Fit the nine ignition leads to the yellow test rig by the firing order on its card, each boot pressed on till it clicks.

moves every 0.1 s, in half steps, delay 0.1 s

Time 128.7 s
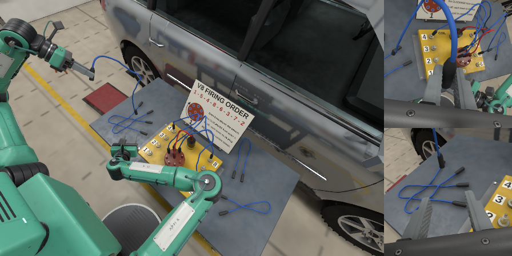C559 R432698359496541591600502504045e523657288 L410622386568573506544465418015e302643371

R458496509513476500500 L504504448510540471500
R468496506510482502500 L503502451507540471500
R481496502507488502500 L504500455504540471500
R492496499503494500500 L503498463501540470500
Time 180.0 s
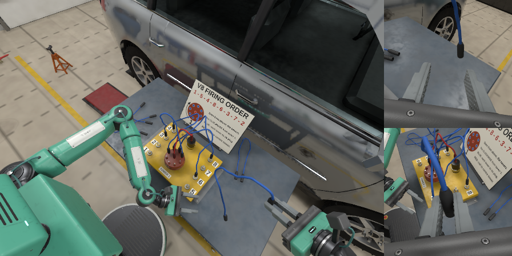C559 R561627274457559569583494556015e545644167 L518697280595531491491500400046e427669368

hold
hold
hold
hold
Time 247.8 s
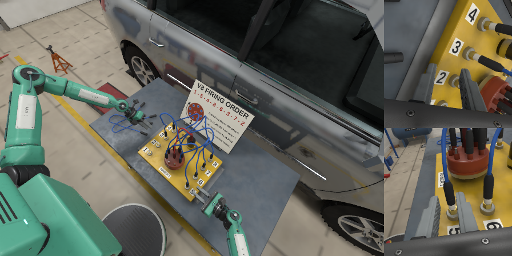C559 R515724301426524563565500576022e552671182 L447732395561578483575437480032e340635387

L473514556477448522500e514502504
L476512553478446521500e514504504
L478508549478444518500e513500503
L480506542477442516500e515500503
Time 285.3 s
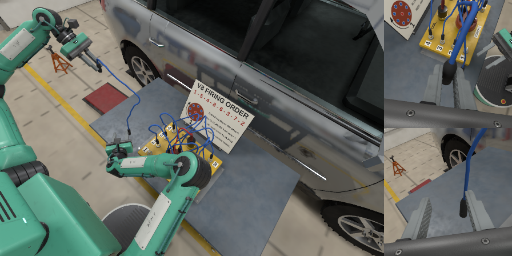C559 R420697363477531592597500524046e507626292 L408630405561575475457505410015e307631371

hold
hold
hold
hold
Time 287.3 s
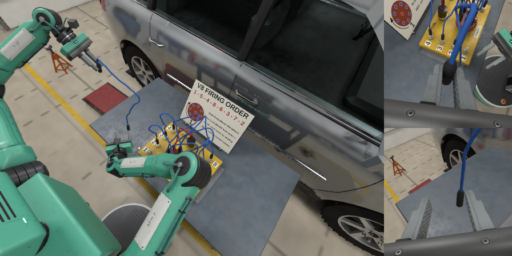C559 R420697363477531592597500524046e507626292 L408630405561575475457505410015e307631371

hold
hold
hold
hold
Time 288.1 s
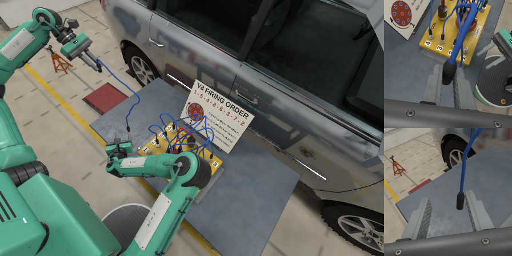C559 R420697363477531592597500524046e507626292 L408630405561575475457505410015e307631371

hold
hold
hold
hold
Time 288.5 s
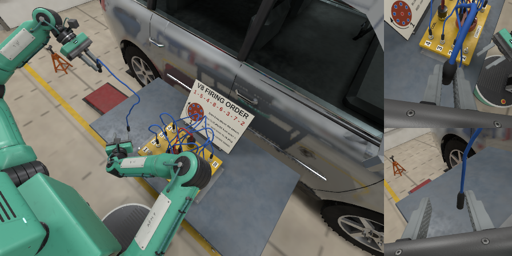C559 R420697363477531592597500524046e507626292 L408630405561575475457505410015e307631371

hold
hold
hold
hold
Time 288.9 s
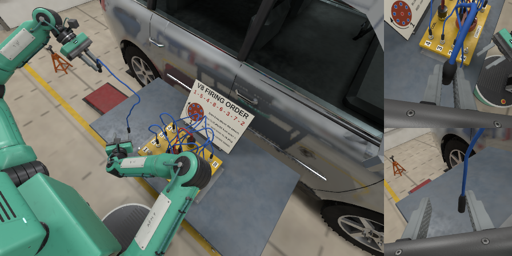C559 R420697363477531592597500524046e507626292 L408630405561575475457505410015e307631371

hold
hold
hold
hold
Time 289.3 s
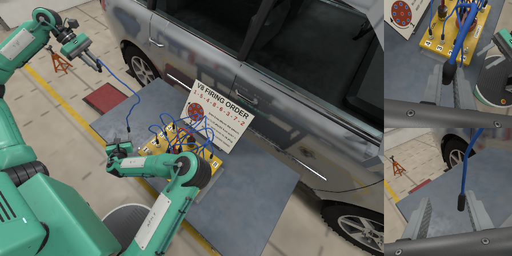C559 R420697363477531592597500524046e507626292 L408630405561575475457505410015e307631371

R504514505493500501500
R509530511483500504500
R514552520472502507500
R519562523466502510500
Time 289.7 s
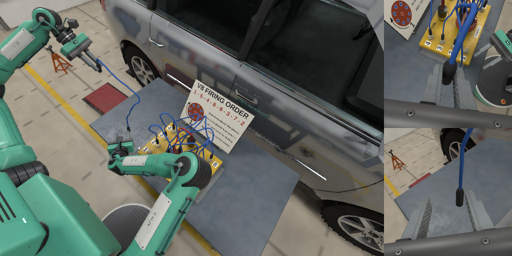C559 R422701365476538589597504524046e507627292 L408630405561575475457505410015e307631371

R515554518471502511500
R509534511479500509500
R505516503488500505500
hold
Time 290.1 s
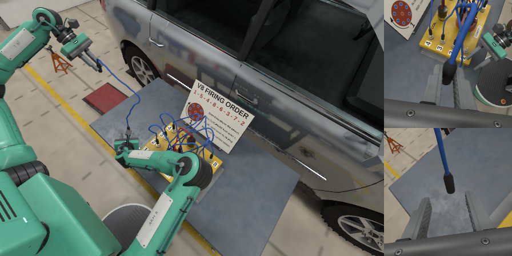C559 R424712369474553581597515521046e508629293 L408630405561575475457505410015e307631371

R500498497
hold
R499500498
R498506507498500501500
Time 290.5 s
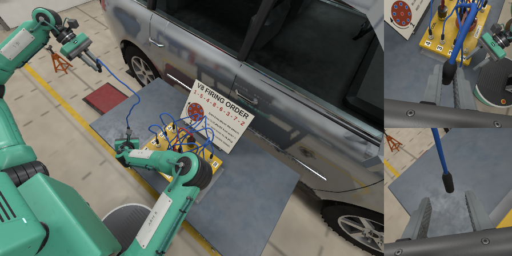C559 R424712369474553580597515521046e508629293 L408630405561575475457505410015e307631371

R496514517496500501500
R490522529494500499500
R486528540493500501500
R486524543
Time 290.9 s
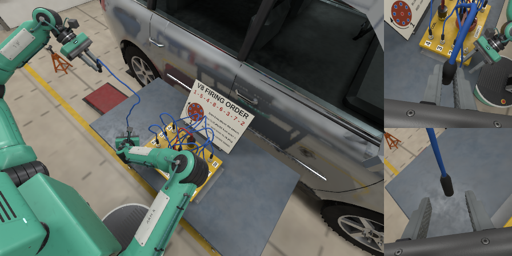C559 R423716374474556579597516520046e505630295 L408630405561575475457505410015e307631371

R487518537
R490514529
R492510522
R495504512 L501496494
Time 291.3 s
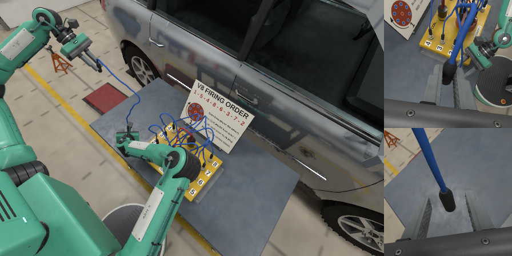C559 R420720383474557578596517520046e500634299 L408630405561575475457505410015e307631371

hold
hold
R502498496500500500460
R500498497500500500460
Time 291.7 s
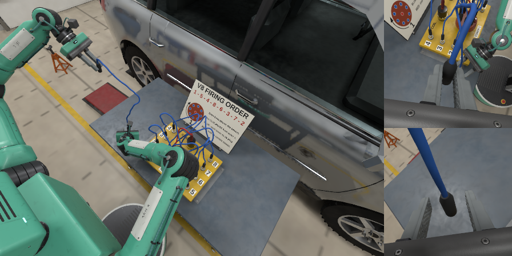C559 R420721384474557578596517520046e499635300 L408630405561575475457505410015e307631371

R500498497500500500464
hold
hold
hold
R505480493 L507514489499500498500
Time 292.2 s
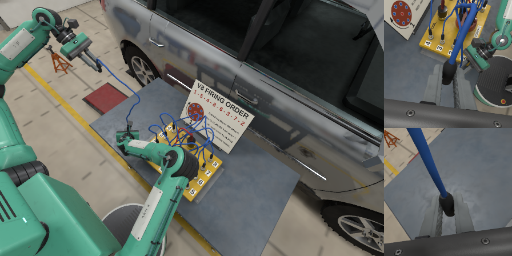C559 R420721384474557578596517520016e499635300 L408630405561575475457505410015e307631371

R511462488502502499500 L515532480
R528456477502514499500e502452483 L523556468496502495500
R544462466500526497500 L530574457495504494500
R554472455499534496500 L534586454494504492500
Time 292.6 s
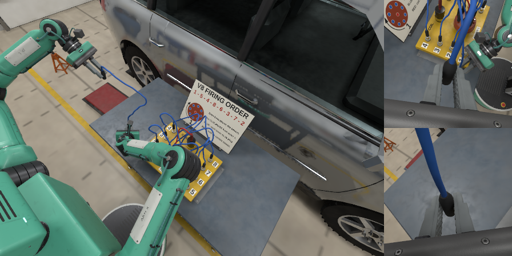C559 R424714381479557580598517514016e499629298 L412639400562573473456504410015e305635371

R560480450499536496500 L536590452495504491500
R562488449502536496500 L536592452496504493500
R562492446502536496500 L537592454495504494500e492522499
R561492445499536496500 L537592454495504494500e500516503
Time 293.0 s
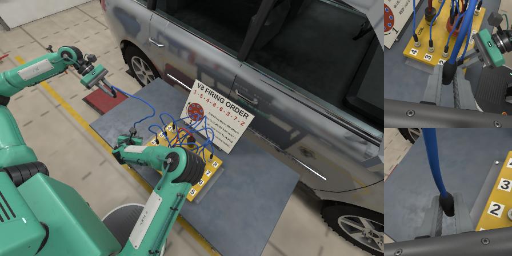C559 R435711372499557582599514492016e501622294 L418656392565569469454504411015e302643371

R561494445497534497500 L536590452495504494500e501516504
R559496443499534496500 L536590452495504494500e504516507
R559496443499534496500 L537590454496504493500e513514513
R559496443498534494500 L537590454496504493500e521508516
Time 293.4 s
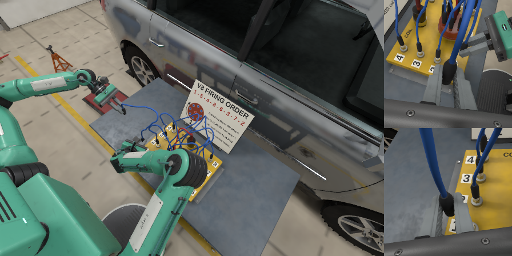C559 R449709359524557579593511464016e503618291 L427679381567564463451502413015e302646372

R561498442496536495500 L539590453495504494500
R561498442496536495500 L539590453495504494500
R561498442498534494500 L540590451495504494500e540522529
R562502443496536495500 L542588450495502494500
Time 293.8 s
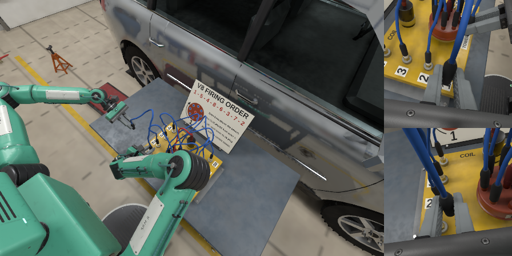C559 R462709348544557569581507442016e504616289 L435699372569559459448501415015e307648376

R566504448495538494500 L544584450495502494500
R570510455495538494500e509504495 L549580452496504495500
R569514467496534495500e512508495 L550572454496504495500
R557516484497524497500 L543554462
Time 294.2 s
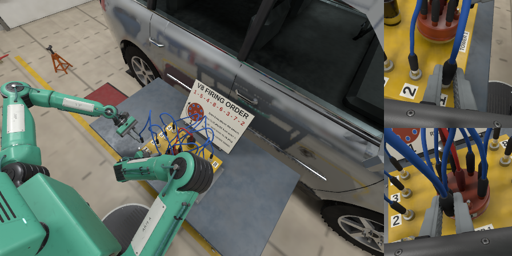C559 R476710338563557553563502423016e506616288 L445717362570555455446500416015e318654383

R541516500499512498500 L533534470500500497500
R521510503500504500500 L517516483
hold
hold
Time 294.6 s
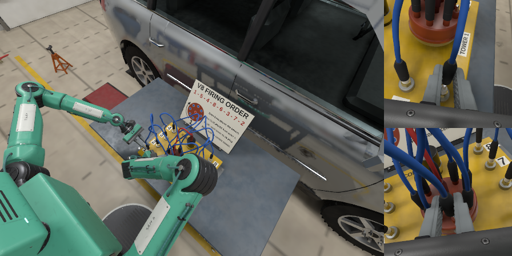C559 R483713338568557547557500418016e509618287 L451724357571554454446500416015e327657387

hold
hold
hold
hold
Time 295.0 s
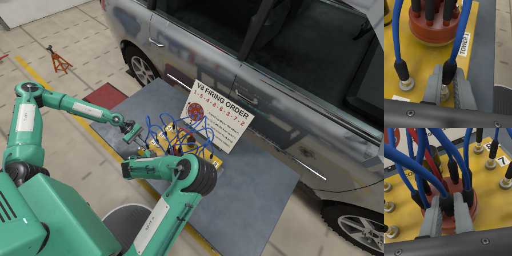C559 R483713338568557547557500418016e509618287 L451723357571554454446500416015e327657387

hold
hold
hold
hold
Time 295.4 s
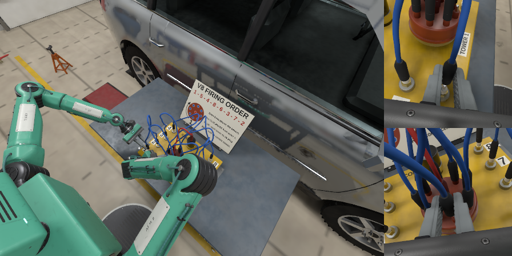C559 R483713338568557547557500418016e509618287 L451723357571554454446500416015e327657387

hold
R503508495499500498500 L499508496
R506518492 L499516496499500498500
R506520495499500498500 L500518497
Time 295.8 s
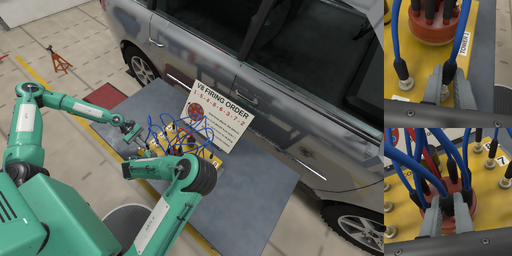C559 R484715337568557547557499418016e509618287 L451725357571554454446500416015e327658387

R503516497 L500516497
R500516497 L499516496
R499518496 L499518496
R499520496 L500520497
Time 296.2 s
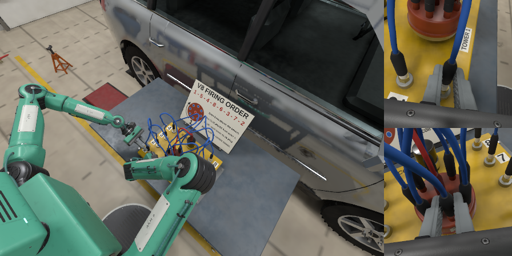C559 R484718337568557546557499418016e509621289 L451728357571553454446500416015e327661387

R502524496 L500522497
R502528496 L500526497
R502532496 L500530497
R502532496 L500530497
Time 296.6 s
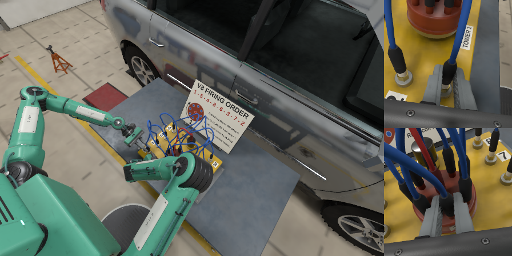C559 R484722337569555547557500418016e508624291 L451731357573551454446501416015e327664387

hold
L500522497501500507500
hold
hold
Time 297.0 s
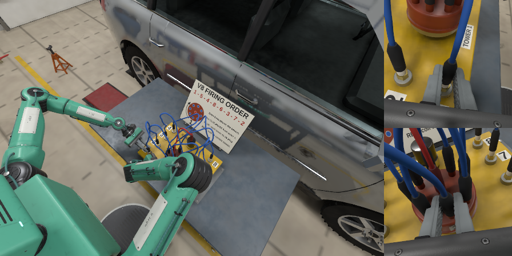C559 R484722337569554548557499418016e508625292 L451732357573551454446501416015e328665387

hold
hold
hold
R502514496 L500510497e511488504
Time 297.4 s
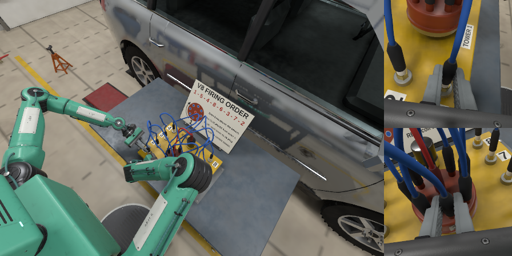C559 R484722337569554548557499418016e508625291 L451732357572551454446500416015e328665387

R502504496 L500502497e507478505
R502500496 L499496496
R502496496 L499494496
hold
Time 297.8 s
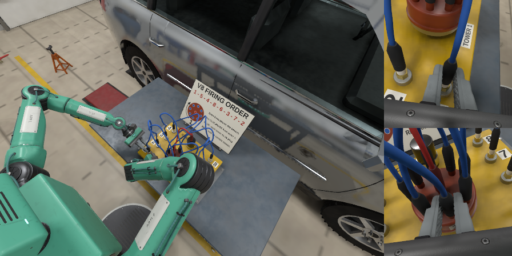C559 R484722337568556547557499418016e508625290 L451732357572552454446499416015e328663387

hold
hold
hold
hold
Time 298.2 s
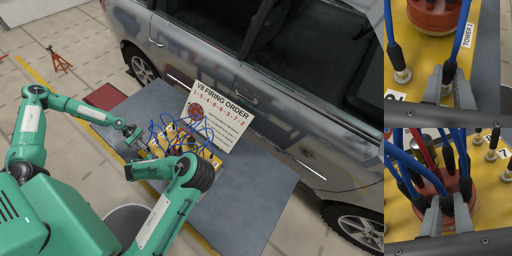C559 R484722337568557546557499418016e509624290 L451732357571553454446500416015e329662387

R502496496500500500510 L497494497500500500510
R502496496500500500507 L497494497500500500507
hold
hold
hold
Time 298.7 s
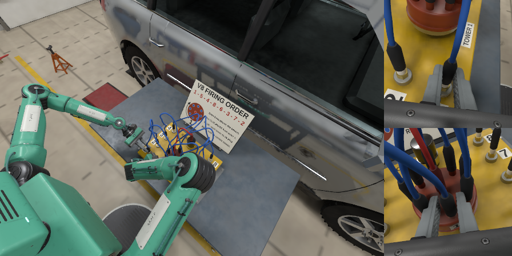C559 R484722338567557546557499418022e509624290 L451732357571554454446500416015e329661387

hold
R498494491 L496496501
R486484483 L488490507
R469478479500498500500 L475480513
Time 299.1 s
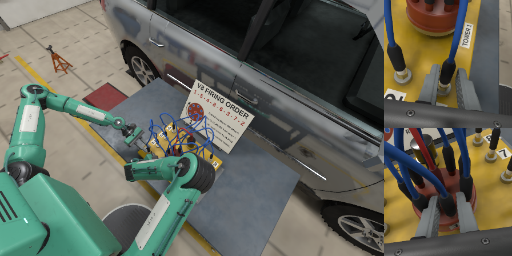C559 R484721337568557546557499418023e509624290 L450731357571553454446500416022e328661387

R451480478499494506500e484486506 L464474517
R439494486499484514500 L455468524
R429514499498470525500 L447464531
R425528510500460534500 L441462536500500500540
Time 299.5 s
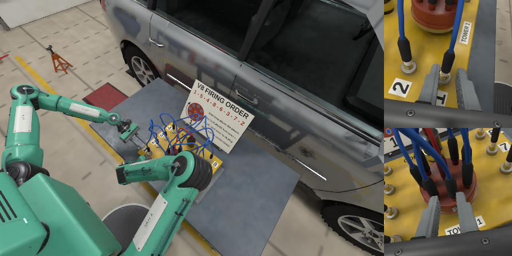C559 R474718334562561550562501421023e507621290 L443726362571553454446500416022e319660384

R420524517503454539500 L441462536500500500540
R420514517508454540500 L446468532500500500540
R423500517512454539500 L459474523500502500522
R427486516519456539500 L475484513
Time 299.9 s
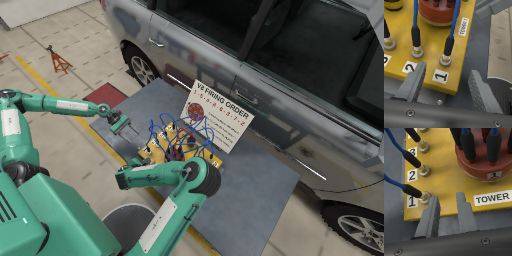C559 R460723337532571563578518440023e515626287 L433720369571553454446500416058e306659376

R436470514523458538500 L489492506
R448458509528458537500
R460446505534460534500
R475436498540462529500
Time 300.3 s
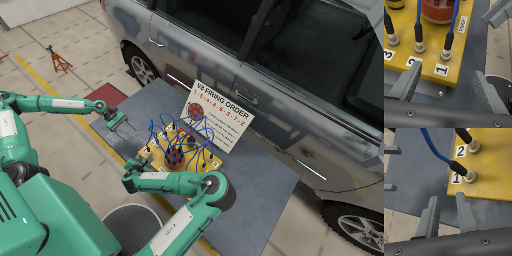C559 R444718341486562577583550475023e529636278 L428717372571553454446500416069e303659374

R491428489544464526500
R512424480548468520500
R534428466551470512500
R553438451552472504500
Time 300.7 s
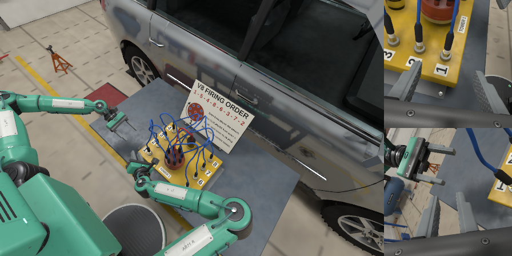C559 R441704339456532584573567513023e545652260 L428717372571553454446500416069e303659374

R570458437550476492500
R576480429544480481500e533598317
R572504430532486476500e512584332
R565518434522488474500e492582346
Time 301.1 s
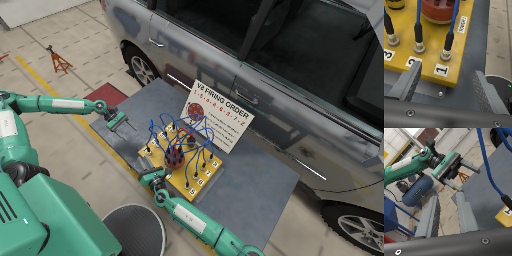C559 R453694328441505581570553548023e556672225 L428717372571553454446500416069e303659374

R560528438514492473500
R560538440506494469500e467572369
R558544439502494467500e464548384
R562550433499494464500e470508395
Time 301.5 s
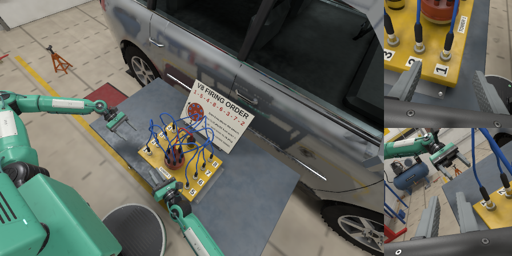C559 R466699315437509577575533558023e552687194 L428717372571553454446500416069e303660374

R566554432493496464500
R568556431488496463500
R572556430483498464500
R575554428481500464500
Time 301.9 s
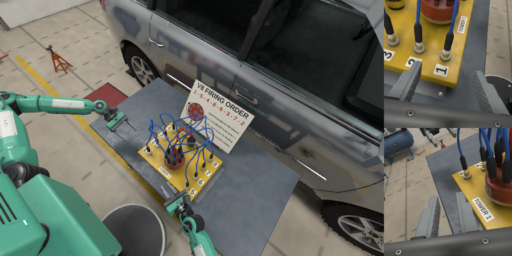C559 R480711301439528574579515559023e547683173 L428717372571553454446500416069e303660374

R575550428479500465540
R574544429477502469540
R567534437478502474535
R553522451482502478500
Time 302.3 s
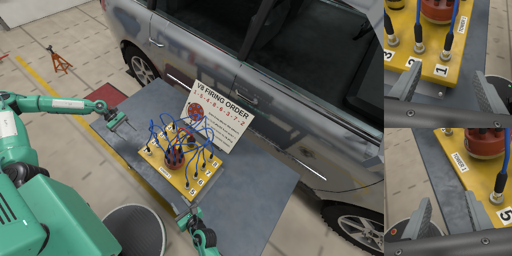C559 R496722286449553568581504558057e542670159 L428717372571553454446500416069e303660374

R534512469489502486500
R514504486495502494500
hold
R499498498
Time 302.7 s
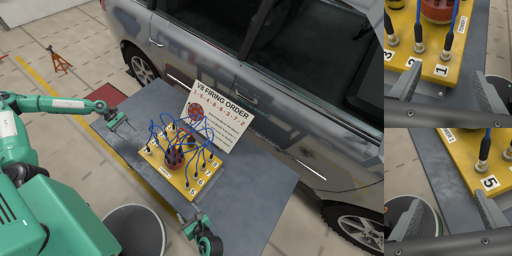C559 R504725279456564563582500557070e539665154 L428717372571553454446500416069e303660374

hold
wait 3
R496500501
hold
hold
